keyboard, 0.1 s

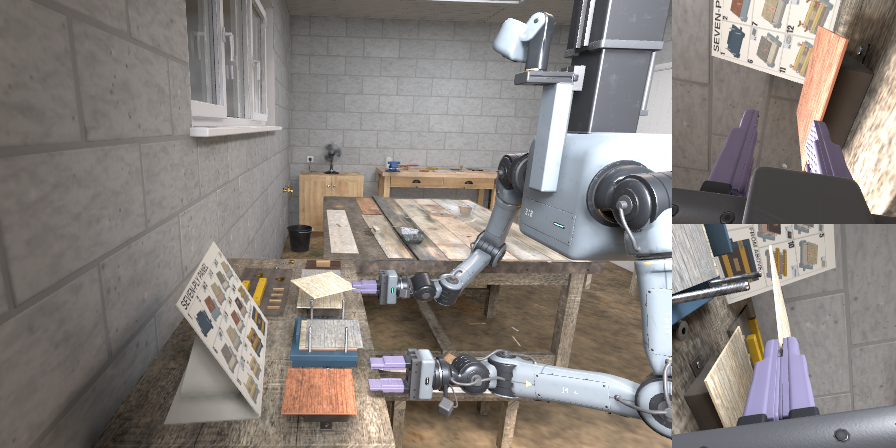R 72 473 1133, -100 0 -5, 0 -100 0, 2. L 97 517 760, -100 0 -4, 0 100 0, 42. Base. Camera 597, 1 24 97, 100 -3 0

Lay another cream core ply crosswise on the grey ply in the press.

R> d5 s10 q8 x2
